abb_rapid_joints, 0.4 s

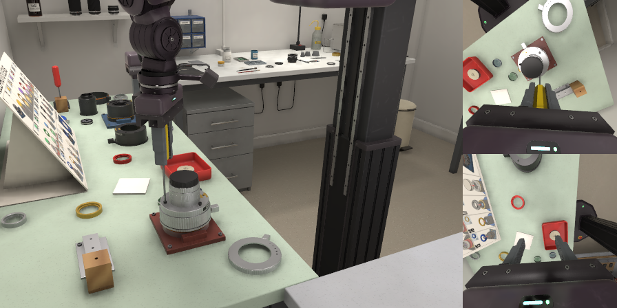R joints 88 49 -115 115 -67 -12 64, 386 -199 182, 1 0 -100, -100 1 -1, 62. L joints 80 29 -104 96 -72 -10 121, 443 103 169, 0 0 -100, 58 82 0, 20. Torso joints 913. Base. Camera 611 774 471, -38 -84 -40, -91 41 1
T_ROB_R: MoveAbsJ [88.4,49.3,-114.6,114.9,-66.6,-12.1,63.9], vmax, fine, tool0;
T_ROB_R: g_MoveTo 62.2;
T_ROB_L: MoveAbsJ [80.4,29.3,-104.3,95.7,-71.8,-10.2,120.5], vmax, fine, tool0;
T_ROB_L: g_MoveTo 19.6;
Set_torso [913.5];
Set_base [0.0,0.0,0.0];

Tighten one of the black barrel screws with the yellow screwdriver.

T_ROB_R: MoveAbsJ [88.5,49.3,-114.5,114.9,-66.8,-11.9,63.9], vmax, fine, tool0;
T_ROB_L: MoveAbsJ [87.0,27.3,-113.2,96.5,-65.9,-5.4,68.3], vmax, fine, tool0;
T_ROB_L: g_MoveTo 0.1;
Set_torso [912.1];
Set_base [-0.2,-0.2,0.0];
